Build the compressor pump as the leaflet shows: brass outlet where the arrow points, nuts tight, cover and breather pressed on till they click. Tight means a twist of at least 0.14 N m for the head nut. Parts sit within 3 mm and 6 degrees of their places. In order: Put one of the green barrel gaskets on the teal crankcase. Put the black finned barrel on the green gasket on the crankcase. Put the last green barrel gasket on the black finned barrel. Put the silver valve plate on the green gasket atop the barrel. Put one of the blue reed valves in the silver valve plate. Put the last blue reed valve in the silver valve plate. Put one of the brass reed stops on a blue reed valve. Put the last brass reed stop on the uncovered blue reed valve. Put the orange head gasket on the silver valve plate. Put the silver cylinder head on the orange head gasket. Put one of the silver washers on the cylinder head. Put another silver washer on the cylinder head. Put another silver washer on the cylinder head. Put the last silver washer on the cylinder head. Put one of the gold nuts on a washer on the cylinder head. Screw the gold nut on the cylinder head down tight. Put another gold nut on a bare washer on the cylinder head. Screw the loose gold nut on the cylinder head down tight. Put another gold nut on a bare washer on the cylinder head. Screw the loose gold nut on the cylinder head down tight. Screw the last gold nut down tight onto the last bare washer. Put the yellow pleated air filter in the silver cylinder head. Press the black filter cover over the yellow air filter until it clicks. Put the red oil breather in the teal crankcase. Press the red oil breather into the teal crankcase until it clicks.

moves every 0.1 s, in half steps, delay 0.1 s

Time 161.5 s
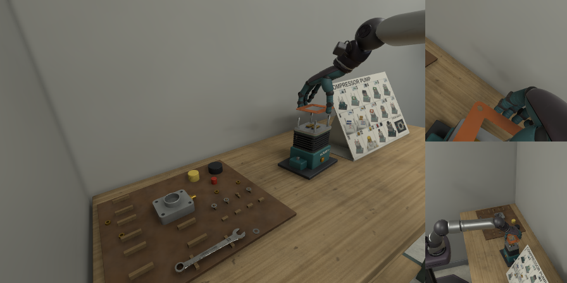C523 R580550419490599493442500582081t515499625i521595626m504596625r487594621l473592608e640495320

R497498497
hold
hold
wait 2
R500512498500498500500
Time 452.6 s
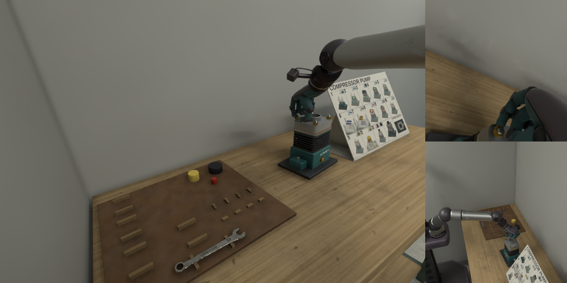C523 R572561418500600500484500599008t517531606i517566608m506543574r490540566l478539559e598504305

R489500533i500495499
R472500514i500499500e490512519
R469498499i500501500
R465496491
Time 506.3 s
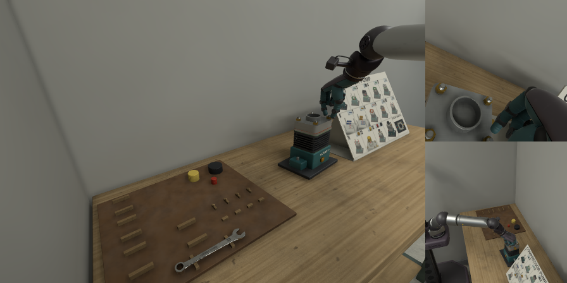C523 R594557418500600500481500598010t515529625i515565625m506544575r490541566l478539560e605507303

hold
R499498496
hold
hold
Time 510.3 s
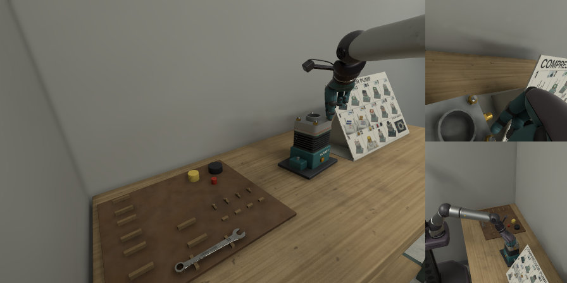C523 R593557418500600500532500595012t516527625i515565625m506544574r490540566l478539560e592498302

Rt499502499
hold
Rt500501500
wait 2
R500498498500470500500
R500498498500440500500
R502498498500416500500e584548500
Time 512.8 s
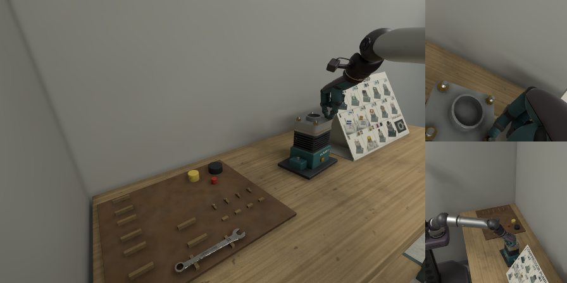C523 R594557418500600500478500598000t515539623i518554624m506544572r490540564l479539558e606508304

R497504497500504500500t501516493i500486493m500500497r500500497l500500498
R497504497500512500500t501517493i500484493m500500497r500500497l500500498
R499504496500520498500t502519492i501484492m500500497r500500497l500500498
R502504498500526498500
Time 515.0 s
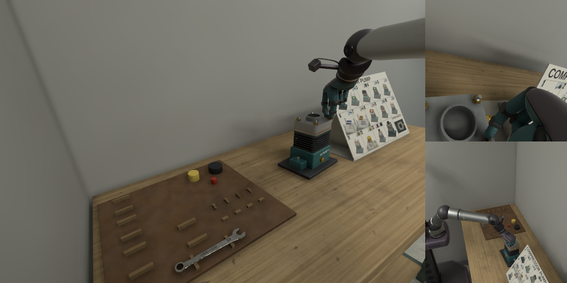C523 R594557418500600500517500599000t512535623i522554623m506545563r490542556l478542551e596500302

Rt503492501i494513502m500498507r500499506
Rt501497501i494506501m500500506r500500504l501499506
Rm500500504r500499503
R500498498i497500500m500500503r500500502l500500503
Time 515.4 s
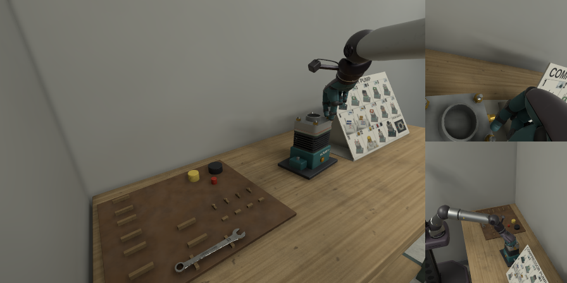C523 R594558418500600499517500599013t515527624i516567625m506543571r490540562l478540556e596500302

Rt500501500i499498500m500500502r500500502l500500502
R500496498r500500502
Rr500500502
Rr500500502l501499501
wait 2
R500488498
R499478496
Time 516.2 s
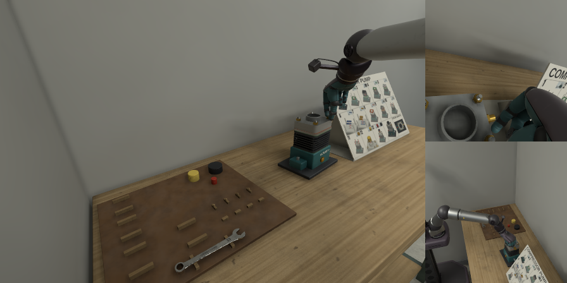C523 R594557418500600499517500599011t515528624i515566625m506543574r490540566l479539560e596500302

R499466496
R499464496
R500472498
hold
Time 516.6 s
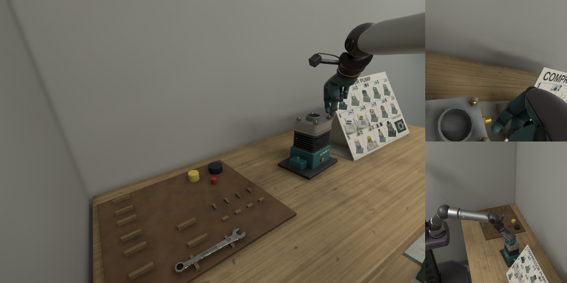C523 R594553418500600500517500599011t515528624i515566625m506543574r490540566l479539560e595499302

hold
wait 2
Rt500496501i500506501m499500505
Rt500484502i501518502m499503521
Rt500470501i504530501m498524542
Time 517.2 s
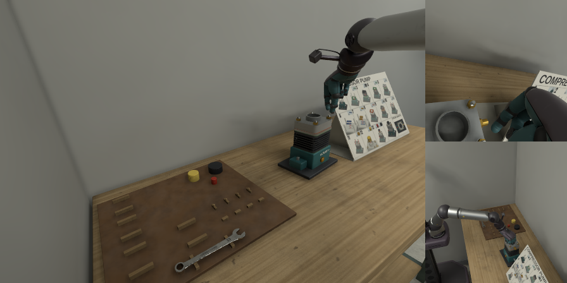C523 R594552418500600499517500599016t515526625i515570626m506543577r490540566l479539560e595499302

Rt500467498i507531498m498555544
Rt501476496i506521496m501553526
Ri505509497m502538507
Rt500495499m502516500
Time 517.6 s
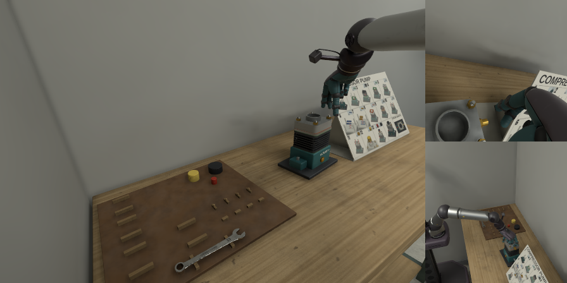C523 R594552418500600499517500599088t515493624i521602625m504590625r490540566l479539560e595499302

hold
hold
R470496492t500506502i500499500m500497500e495494497
R437492485t500517502i500491500m500488500e482486492
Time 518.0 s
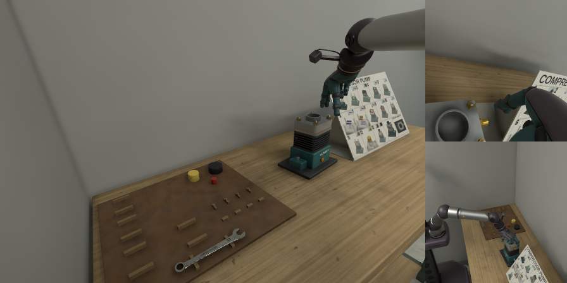C523 R594552418500600499517500599096t515488623i523601626m506606626r490540566l479539560e595499302

R401490479t500515501
R382490475500502500500t500510500i500494499m500489500
R373494473t500508499i500493499m500488500
R371496473t500509500i500491500m500488500
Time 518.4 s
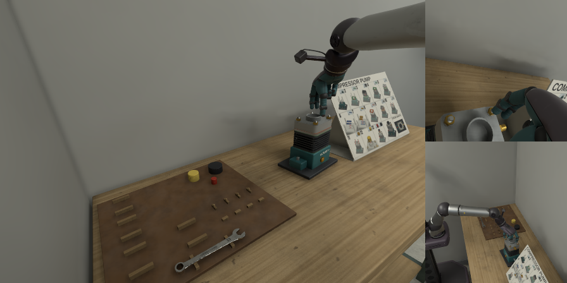C523 R580551416500600500517500599074t515504625i523592626m506594626r490540566l479539560e590496300

R371502473t500504500i501491500m500495500
R371508473t500504500i500496500m500496500e451486501
R371514473500502500500t500500499i500501500m500499500e452490504
R371520473t500508499i500498499m500494499r500501499l500500498
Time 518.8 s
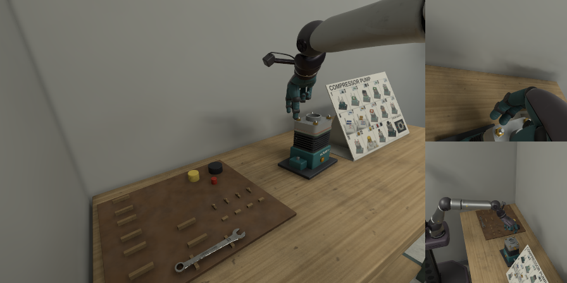C523 R558551412500600500518500598057t515511625i524582626m506583626r490540566l479539560e581492299

R374526475t500503500m500497500r500501500l500500499
R374530475t501512499i500492499m500494499r500501498l500501498
R376534476t500497500i500501500m500502500r500500501l500500501
R376536474
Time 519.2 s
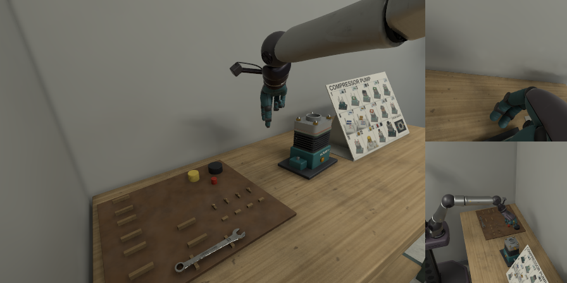C523 R537555408500600499519500598046t515517624i524579625m506578625r490541565l479539559e572491301

R378538476502502500500e444516523
R377538474i500501500
R378538476
R378536476500502502500
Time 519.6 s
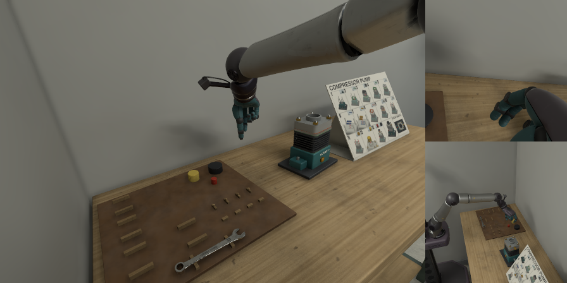C523 R515562404500600500519500598053t515513624i524581625m506581625r490540566l479539560e562493304

R376536474
R378536476
R377538474e424542527
R378538476e424548525
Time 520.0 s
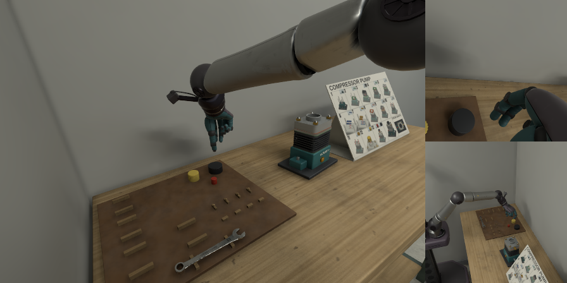C523 R494568401500600500520500598053t515513624i524581625m506581625r490540566l479539560e550498308

R384536476500502500500e423550521
R397530480e426548516
R431520484
hold
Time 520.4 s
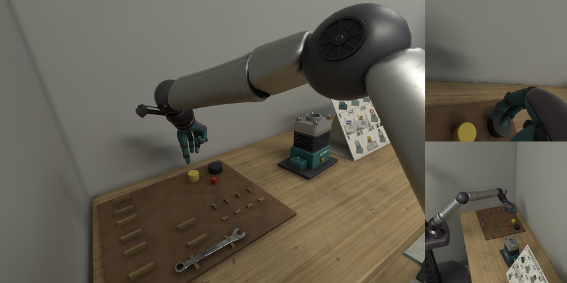C523 R474575397500600500521500598053t515513624i524581625m506581625r490540566l479539560e537506312

hold
hold
hold
hold
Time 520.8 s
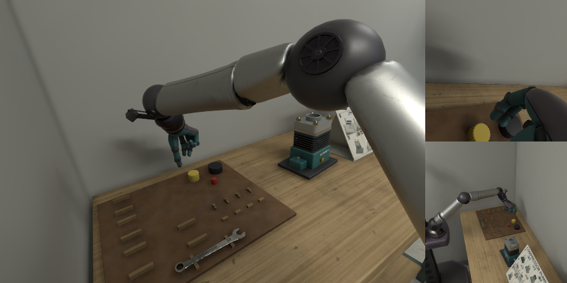C523 R469576396500600500521500598053t515513624i524581625m506581625r490540566l479539560e534508313

hold
R504498501
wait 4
R508516510
R515534523
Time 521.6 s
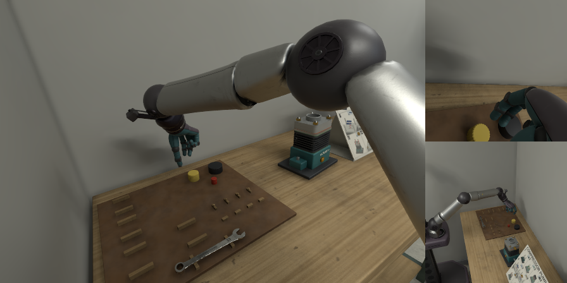C523 R470576397500600500521500598053t515513624i524581625m506581625r490540566l479539560e534508313

R522550536
R525554538
R521552530
R517550521502500500500
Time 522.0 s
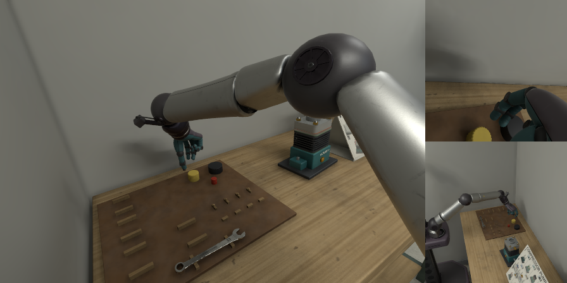C523 R472583401500600500521500598053t515513624i524581625m506581625r490540566l479539560e534512316

R508546510
R505544503
R502536500
R502528498
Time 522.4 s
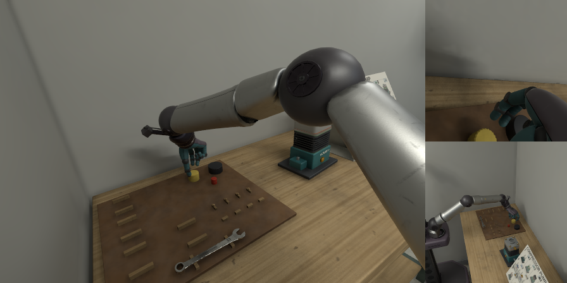C523 R474591404500600500521500598053t515513624i524581625m506581625r490540566l479539560e533515318

R502516498
hold
hold
R502498500
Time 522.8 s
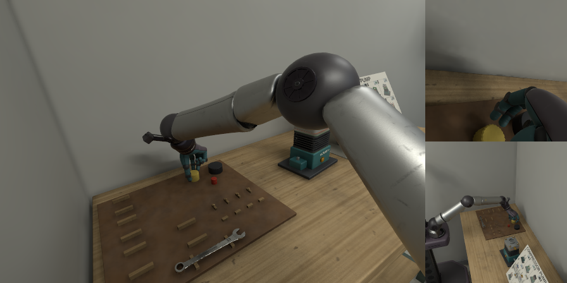C523 R474595404500600500521500598053t515513624i524581625m506581625r490540566l479539560e533516318

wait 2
Rt500512500i500488500m500488500
hold
Rt500507500i500493500m500493500
Rt500503500i499500500r500500499l500500499
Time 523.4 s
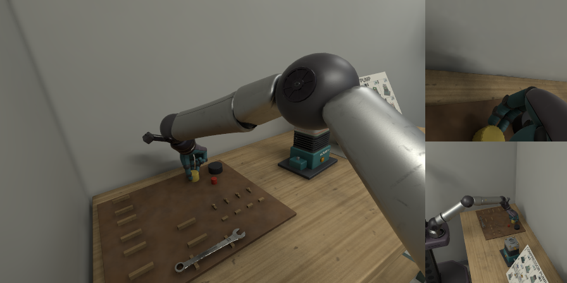C523 R474595404500600500521500598035t515521624i524571625m506571625r490540566l479539560e533516318

Rt501508499i499498500m500498499r500500497l501500498
Rt501513497i499495499m500495498l501500497
R502496500r500500497
R502490500t500513497i500492498m500492498r500500497l501500497
